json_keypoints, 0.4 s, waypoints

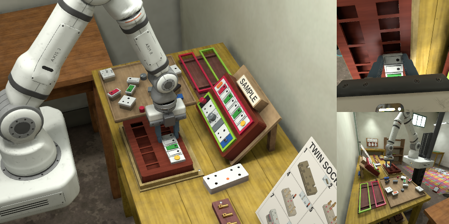R 459 52 57, 0 0 -100, 100 1 0, 42. Base. Camera 177 -1162 1225, 18 74 -65, 96 -28 -6
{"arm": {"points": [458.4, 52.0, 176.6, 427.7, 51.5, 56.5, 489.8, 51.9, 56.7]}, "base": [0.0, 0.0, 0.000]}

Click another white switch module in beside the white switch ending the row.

{"arm": {"points": [458.6, 52.0, 178.4, 420.3, 51.5, 58.3, 497.5, 51.9, 58.5]}, "base": [0.1, 0.0, 0.000]}
